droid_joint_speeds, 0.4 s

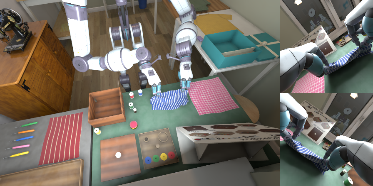R joints 34 19 -66 119 -31 -81 65, 516 103 80, 37 3 -93, 93 5 37, 0, tips 22 49 151, 28 66 153, 9 56 79. L joints -4 39 -7 128 4 -42 33, 520 278 79, 36 -4 -93, -92 11 -37, 0, tips 21 -50 151, 27 -67 153, 9 -56 79. Torso joints 507. Base. Camera 939 -33 745, -56 5 -83, 18 98 -7

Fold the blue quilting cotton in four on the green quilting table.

[-0.17, 0.07, -0.20, -0.16, -0.60, 0.21, 0.39, 1.00, 0.000, 0.000, 0.000, 0.000, 0.000, 0.000, 0.000, 0.000, 0.000, -0.32, -0.31, 0.13, -0.18, -0.40, 0.69, 0.01, 1.00, 0.000, 0.000, 0.000, 0.000, 0.000, 0.000, 0.000, 0.000, 0.000, -0.001, 0.000, 0.000, 0.000]
